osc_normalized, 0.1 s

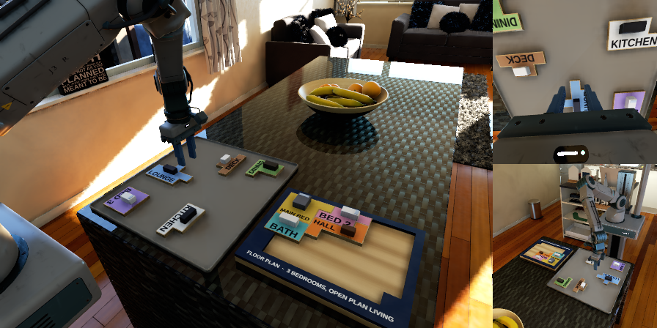R 569 58 93, 0 0 -100, -100 0 0, 36. Base. Camera 68 -491 532, 69 47 -55, 54 -84 -6

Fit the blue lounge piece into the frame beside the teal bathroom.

[-0.001, 0.126, -0.032, 0.000, 0.000, 0.000, 0.35, 0.000, 0.000, 0.000]
